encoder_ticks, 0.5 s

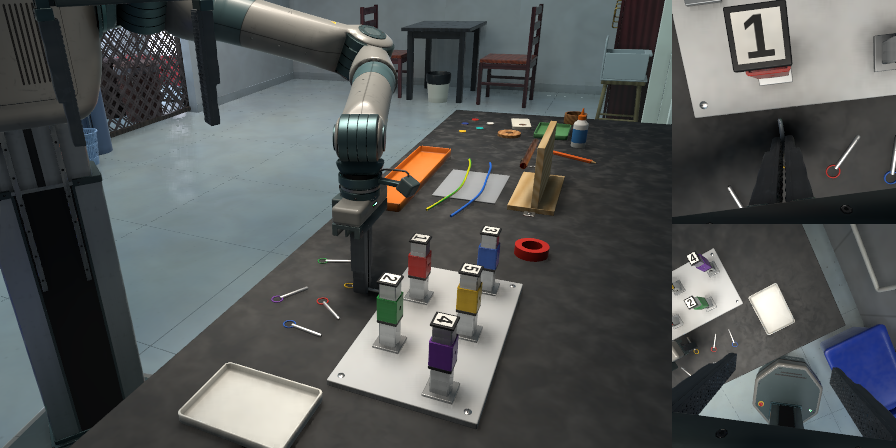R joints 101 -1 -83 75 -81 100 -103, 598 117 364, 0 0 -100, 0 -100 0, 128. L joints 46 67 -66 107 69 -79 76, 499 442 12, 0 0 -100, 60 -80 0, 4. Torso joints 781. Camera 1206 5 505, -80 44 -41, 49 87 -3
3201,2040,1106,2902,1128,3181,880,128,2570,2807,1302,3269,2833,1147,2908,4,781

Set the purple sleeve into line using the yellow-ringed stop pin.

3200,2040,1106,2900,1128,3181,879,128,2659,2766,1312,3278,2872,1051,2935,0,781
